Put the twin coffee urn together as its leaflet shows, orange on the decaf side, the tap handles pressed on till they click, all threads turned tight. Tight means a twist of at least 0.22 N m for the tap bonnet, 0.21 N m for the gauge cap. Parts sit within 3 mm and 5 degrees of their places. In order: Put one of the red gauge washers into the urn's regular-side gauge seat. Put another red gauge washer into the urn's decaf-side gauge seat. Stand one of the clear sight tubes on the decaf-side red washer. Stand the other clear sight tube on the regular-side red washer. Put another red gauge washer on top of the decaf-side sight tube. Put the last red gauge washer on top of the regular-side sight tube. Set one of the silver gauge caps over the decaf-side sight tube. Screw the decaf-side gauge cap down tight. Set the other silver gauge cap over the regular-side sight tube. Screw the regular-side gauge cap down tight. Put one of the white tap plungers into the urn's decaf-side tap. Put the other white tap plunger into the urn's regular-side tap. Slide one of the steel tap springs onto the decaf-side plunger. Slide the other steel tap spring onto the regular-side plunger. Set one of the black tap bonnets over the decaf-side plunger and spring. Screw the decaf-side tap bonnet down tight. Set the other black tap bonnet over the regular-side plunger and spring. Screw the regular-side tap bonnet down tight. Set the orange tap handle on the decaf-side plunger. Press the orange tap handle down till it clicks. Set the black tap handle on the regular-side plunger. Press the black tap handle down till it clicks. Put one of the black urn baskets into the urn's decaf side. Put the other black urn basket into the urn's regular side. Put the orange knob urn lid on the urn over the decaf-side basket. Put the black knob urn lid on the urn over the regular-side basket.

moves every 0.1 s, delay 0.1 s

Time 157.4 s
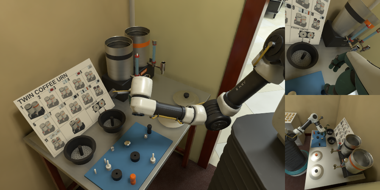C540 R493662422501600500482500598040t514519625i524574625m506574625r490540566l478539559e572643393

hold
hold
hold
R497507493
R494516486
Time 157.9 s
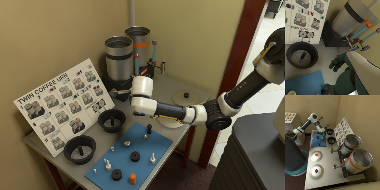C540 R493662422500600500482500598040t514519625i524574625m506574625r490540566l478539559e572643393

R490531474
R486542467
R484550463
R484551466500500501500
R489543476
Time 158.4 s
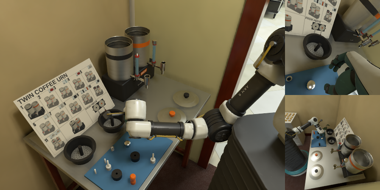C540 R487680409501600500482500598040t514519625i524574625m506574625r490540566l478539559e571643381

R495531487
R499516495
hold
hold
hold
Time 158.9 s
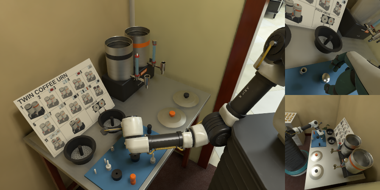C540 R485692404500600500482500598040t515519625i524574625m506574625r490540566l478539559e570643375

R501506500
R501514500
R501519500
R501517500
R501511500
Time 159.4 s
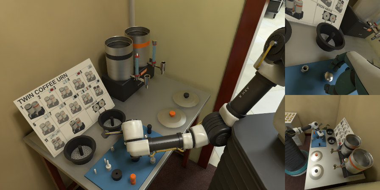C540 R485697404500600500482500598040t515519625i524574625m506574625r490540566l478539559e570643376

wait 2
R501498499
hold
Rt500506500i500496500m500495500
hold
Ri500496500
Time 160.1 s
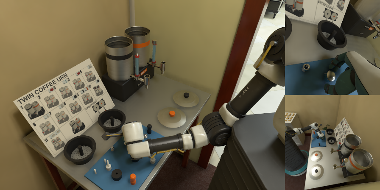C540 R485700404500600500482500598038t515520625i524573625m506573625r490540566l478539559e570643376

Rt500505500i500496500m500495500
Rt500505500i500496500
Rt500505500i500496500m500495500
Rt500502500i500496500m500495500
Rt500500499i500496500m501500500
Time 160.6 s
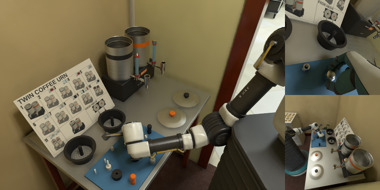C540 R485700404500600500482500598023t515528625i524567625m506566625r490540566l478539559e570643376

Rt501505499i499499500m500498499
Rt502515496i499497499m500495498r500500498l501500498
Rt502521494i498494498m499491497r500500497
Rt501516495i499494498m500493497l501500497
Rt501514496i499493498m500492497r500500497
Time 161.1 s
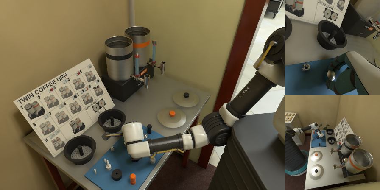C540 R485700404500600500482500598020t515531624i524566625m506565625r490540564l479540557e570643376

Rm500492497r500500497l500500498
Rl500500498
Rr500500497l500500498
hold
R501497499r500501497l500501498
R501490500
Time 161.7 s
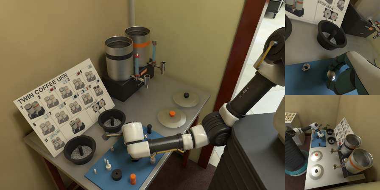C540 R485700404500600500482500598020t515530624i524566625m506565625r491540560l479540554e570643376

R501481503
R502468513i499493498r499501498l500501498
R504458524500499500500
R505450533
R506447539
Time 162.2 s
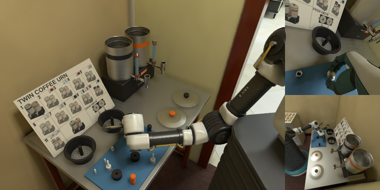C540 R486689409500600500482500598020t515530624i524566625m506565625r490541557l478541551e571643379

R506446542500499500500r500502499
R506446542t501515496
R506446543t501514496
R506448544500499499500
R506449546
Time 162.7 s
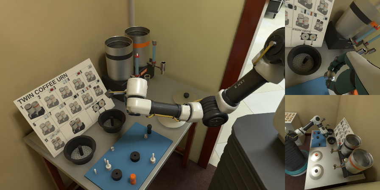C540 R488664429499600500481500598020t515530624i524566625m506565625r490543556l478541551e570641399

R507451547500499500500
R507453549501499500500
R507455551501498500500
R507458553
R508461554
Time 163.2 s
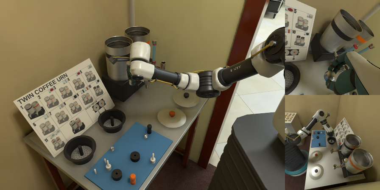C540 R491642453500600500478500598020t515530624i524566625m506565625r490543556l478541551e570627426

R509464557
R509467558500499500500t502516495i499492498m499491496
R508472556t502518494i499491497m499490496
R507479551t502520493i498490497m500489495
R505490538m500490496
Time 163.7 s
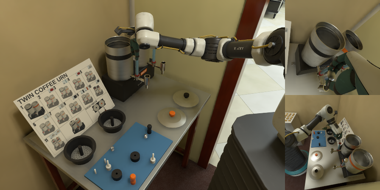C540 R494626481501600500477500597019t515531624i524565625m506564625r490543556l478541551e578601452

R503499524
R501503510
Rt502513496i499493498m500493497
R501499499
hold
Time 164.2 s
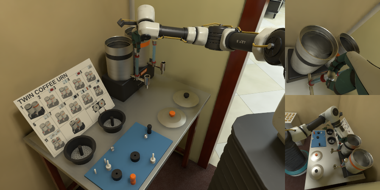C540 R495625493500600500477500597019t515531624i524565625m506564625r490543556l478541551e581594456

Rt501514496m500493498
R501499499
R501501499
R501503499
R501504499
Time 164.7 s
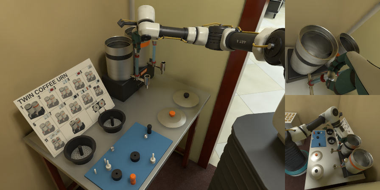C540 R496625493500600500477500597020t515530624i524565625m506564625r490543556l478541551e581594456

R501505499
R501505498
R501505498
R501505498
R501504499500504500500
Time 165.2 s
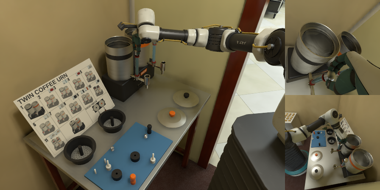C540 R496628493500600500477500597020t515530624i524565625m506564625r490543556l478541551e581595455

R501501500500512500500
R501499499500523500500t501515496
R500499499500532500500t501517495i498492498m500492497
R500499499500537500500t502520494i498491498
R500499499500540500500t502521493m500492496
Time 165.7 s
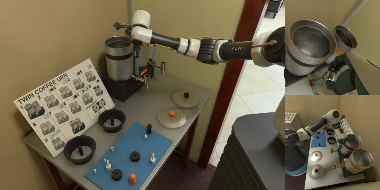C540 R495630493499600500503501600019t514530624i524565625m506563625r490543556l478541551e570606446

R501499498501539499500t504521493
R501499498501536499500
R501499498500529499500
R501499498500521500500
R501499498500512500500
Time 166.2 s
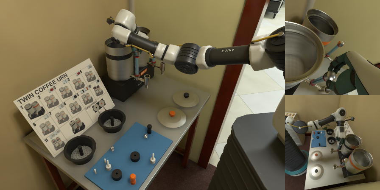C540 R495630493500600500559500581019t513530624i524564625m506564625r490543556l478541551e547603430

hold
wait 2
Rt502510497i499495498m500495498
Rt500499500i500499500m500499500
Rt500498500i500502500m500502500
Rt500496500i500504500m500504500
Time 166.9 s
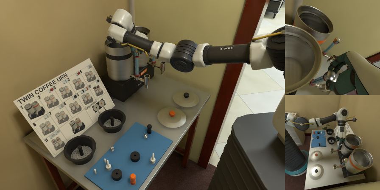C540 R495630493500600500567500574021t513529624i524566625m506565625r490543556l478541551e543599428

Rt500496500i500504500m500504500
Ri500503500m500503500
R502498499i500501500m500502500
Rt501498500r500499502l501498502
Rr500498506l500498505
Rr500498505l500499504
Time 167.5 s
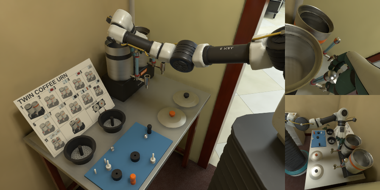C540 R495630493500600500567500574030t513525624i524570625m506570625r490543556l478541551e543599428

Rt501499500r500497504l500499503
Rr500499505l501500502
R502497499500498500500
R503497500500492500500l501500502
R504497502501487500500r500500502l500500502
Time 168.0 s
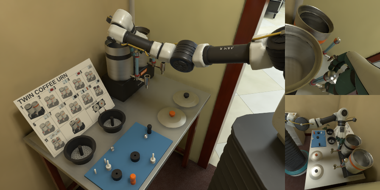C540 R495630493500600500567500574032t515523624i524570625m506570625r490540564l479539556e543600428

R504498503501484500500r500500501
R504497503500484500500l500500502
R503497502500484500500
R500497505500488501500
R495498511t500502500
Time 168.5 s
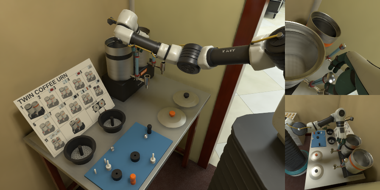C540 R496629494500600500547500588033t515522624i524570625m506570625r490540566l479539559e552605434

R496498517
R501498520500500500500t500505500
R510498518t500507499
R520498512t499509499
R524498501t497509499
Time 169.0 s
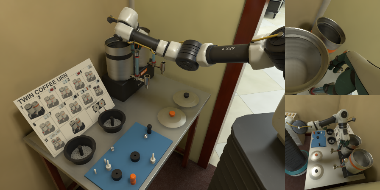C540 R494630501500600500542501591036t517519625i524570625m506570625r490540566l479539559e550602435

R523498488t494507499
R513498479t493501500
R501499476t495496500
R490499481t497494501
R483500489t499492501
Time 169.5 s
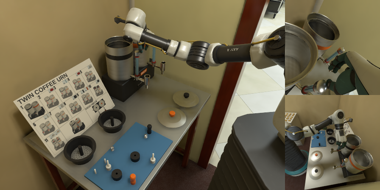C540 R502629498499600500542500591024t513531623i524570625m506570625r490540566l479539559e561606440

R481500499t502492501
R482499507t506492502
R488498515t510497501
R498498520t511503501
R510498519t509507500
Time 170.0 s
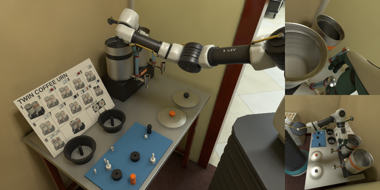C540 R494630497500600499542501591040t510515625i524570625m506570625r490540566l479539559e551604434

R520498512t505509499
R524497501t500508499
R521497489t496506499
R513497480t494502500
R502499476t492496501
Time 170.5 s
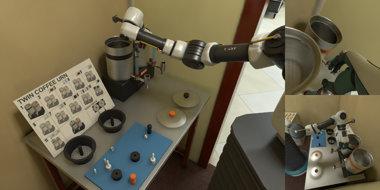C540 R500630502499600500542500591026t525529623i524570625m506570625r490540566l479539559e558604440

R491500480t491490502
R482501486t492485503
R478501495t497482503
R479501505t503483503
R486500514t508490502
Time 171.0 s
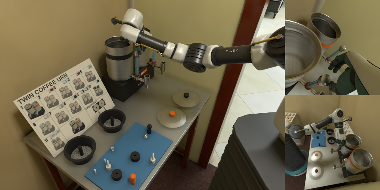C540 R498629495500600500542500591030t505525623i524570625m506570625r490540566l479539559e555606436

R497499520t509498501
R510498518t507502500
R521497511t505506500
R524497499t501508499
R522497488t496510499
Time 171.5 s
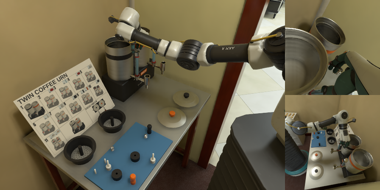C540 R496630503500600500542500591042t522513625i524570625m506570625r490540566l479539559e552602436

R514498480t489508499
R504498476t486501500
R492500478t486493501
R483501484t490488502
R482502491t495484503
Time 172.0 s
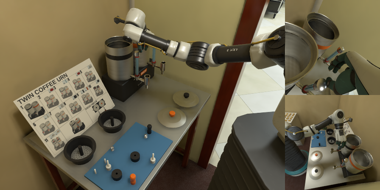C540 R501629497500600501543500590019t514536621i524570625m506570625r490540566l479539559e560606440

R487501496t501484503
Rt506490502
Rt507496501
Rt506501500
Rt504505500
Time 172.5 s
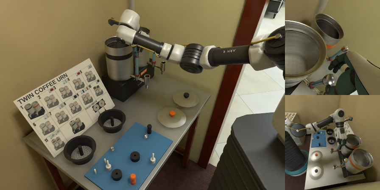C540 R496630495500600500542500591038t511517625i524570625m506570625r490540566l479539559e554606435

Rt503507499
R502498498t502507499
R503498498t502508499
R503497499
Rt501508499
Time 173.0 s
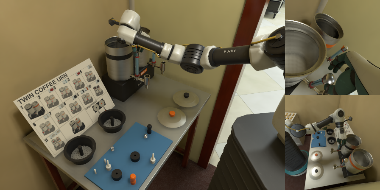C540 R496630495500600500542500591035t515520624i524570625m506570625r490540566l479539559e555606435

hold
Rt500508499
R502497501t500509499
R498497505
R494497512t500510499
R496498518t502511499
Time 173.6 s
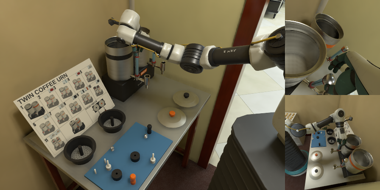C540 R495630495500600500542500591036t513519625i524570625m506570625r490540566l479539559e554606435

R504498521t503513498
R516498517t501514498
R524497509
R524497495t496505499
R518497484t497498500
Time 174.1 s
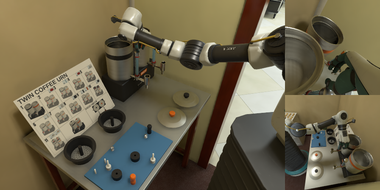C540 R499630503500600500542500591023t517532623i524570625m506570625r490540566l479539559e555603438

R506498478t498493501
R495498480t499492501
R487499486t500493501
R482499493t502493501
R481499502t504493501
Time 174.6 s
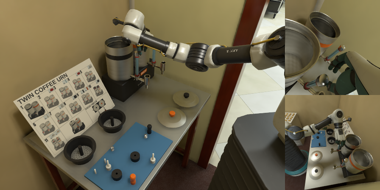C540 R500630495500600500542500591029t510526624i524570625m506570625r490540566l479539559e560607439

R483499510t508496501
R492498517t509501500
R502498520t508506500
R515498516t504507499
R523498508t500508499
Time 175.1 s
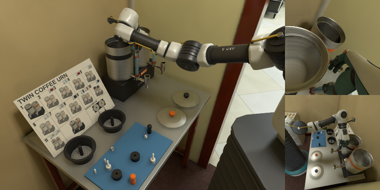C540 R495630501500600500542500591037t520518625i524570625m506570625r490540566l479539559e550602434

R524497495t497507499
R519497484t492505500
R508499477t492499501
R497500477t490494501
R487501483t493491502
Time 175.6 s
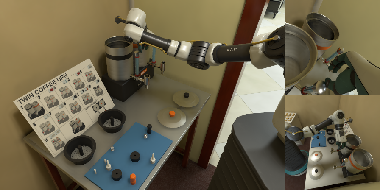C540 R502629498499600501543500590022t518533623i524570625m506570625r490540566l479539559e562606441

R481500491t496488502
R480500501t500489502
R482500509t505491501
R492499516t509497501
R502499520t509503500
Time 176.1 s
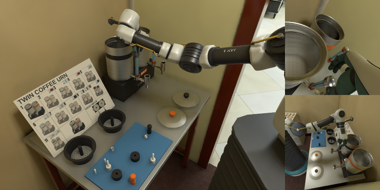C540 R494630497500600499542501591041t509514625i524570625m506570625r490540566l479539559e552605435

R515498516t506507500
R523497508t503511499
R525497496t499513499
R521498486t492514499
R511498478t487508499
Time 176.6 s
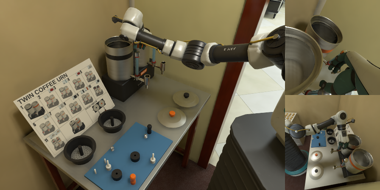C540 R500630502499600500543500590030t528525624i524570625m506570625r490540566l479539559e557604439

R499499476t487499500
R487500481t491494501
R481501489t494492502
R484501496t498491502
Rt504490502
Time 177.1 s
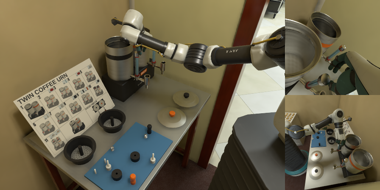C540 R498630495500600500542500591026t506529623i524570625m506570625r490540566l479539559e557607437

Rt508494501
Rt509498501
Rt508501500
R502497498t506503500
Rt505504500
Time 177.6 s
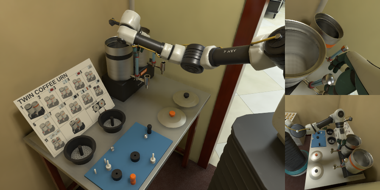C540 R496630495500600500542500591037t514518625i524570625m506570625r490540566l479539559e555606436

R498498503t503505500
R494498507t502506499
R494498511t502507499
R498498514t502509499
R505498515t501509499
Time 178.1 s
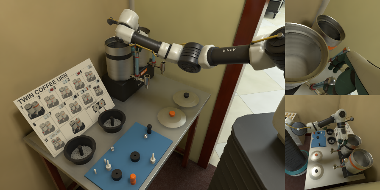C540 R494630498500600499542501591036t517519625i524570625m506570625r490540566l479539559e551604434

R511498514t499510498
R517498509
R520498501t495504499
R518497493t494500500
R514498487t494497501
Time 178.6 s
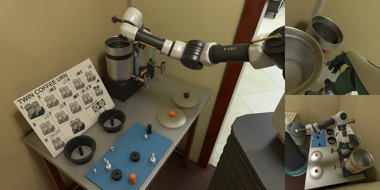C540 R499630503500600500542500591025t518530623i524570625m506570625r490540566l479539559e555604438

R508498484t495495501
R502499483t497493501
R495499486t499493501
R491499489t501493501
R488498494
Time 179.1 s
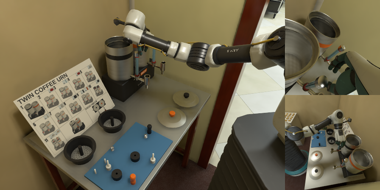C540 R501630496500600500542500591030t511525624i524570625m506570625r490540566l479539559e561607440

R487498497t504496501
R487498502t505498501
R489498506t507501501
R493498511t506504500
R498498514t505507500
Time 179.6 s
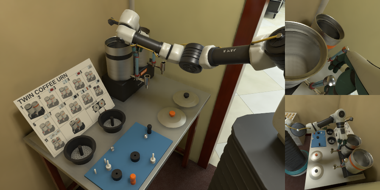C540 R495630497500600500542500591038t514517625i524570625m506570625r490540566l479539559e553605435

R505498514t503508499
R511497512t500508499
R517497508t498507499
R519498502t496505499
R519498494t493503499
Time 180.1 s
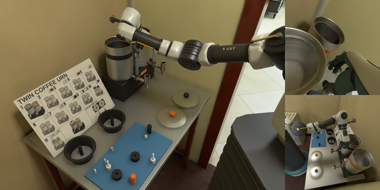C540 R497630503500600500542500591029t522526624i524570625m506570625r490540566l479539559e553603436

R516499486t492500499
R509499482t492496500
R502499482t494494501
R495499485t497493501
R491499489t500494501
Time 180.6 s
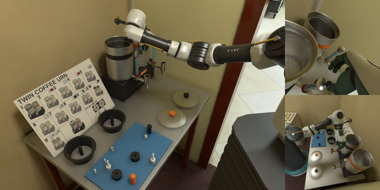C540 R502630497500600500542500591029t512526624i524570625m506570625r490540566l479539559e562606441

R488498493
R487498495t503497501
R490498497t505499501
Rt506501500
R500498499t505502500
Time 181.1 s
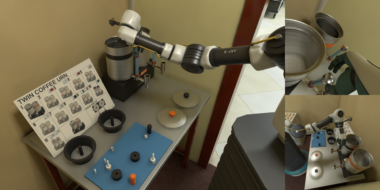C540 R496630495500600500542500591035t513520625i524570625m506570625r490540566l479539559e555607436

Rt503503500
hold
R502498499500495500500t502503500i499501500m501501500
R501498498500484500500
R501498498500474500500t502503499
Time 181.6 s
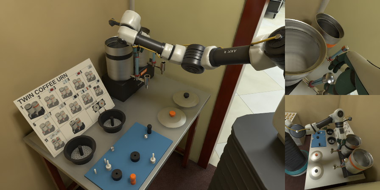C540 R496630494500600500538500593035t516521625i524570625m506570625r490540566l479539559e555607436

R501498497500466500500i500501500
R501498496500464500500t500502499
R501497495500466501500t499502500
R500497495500473501500t498501500
R499497495499485500500t498500500
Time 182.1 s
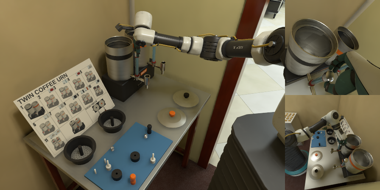C540 R496630494500600501485499599033t517524624i523571625m507571625r490540566l479539560e576603450

R499498497499494500500t499499500
hold
hold
Rt500504500i500496500m500496500
R501498499
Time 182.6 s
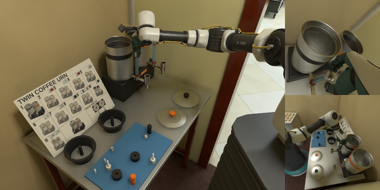C540 R496630493500600500476500597033t515523624i523571625m507571625r490540566l479539560e582595456

Ri500496500m500496500
Rt499503500i500496500m500496500
Rt499503500i500496500m500496500
Rt500503500i500501500m500496500
Rt500499500i500499500m499500500
Rt501510497i499494498m499496498r500500499l500500499
Rt502520494i499489497m499491496r500500497l501500497
Rt502518495
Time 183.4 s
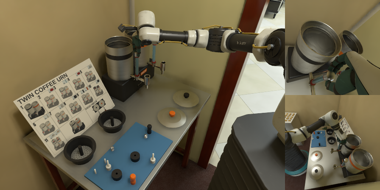C540 R496630493500600500477500597021t515529624i524566625m506565625r490540565l478539559e582596455

R501498499500502500500t502519494i499489497m500491497r500500497
R501498499500510500500r500500497l501500498
R501498499500521500500t502520494i498489497m500491497l500500498
R500498499500530500500t503522493i498489497m500491497r500500497l500500498
R500498499501535500500t504525491i497487496m500490496r500500497l500500498
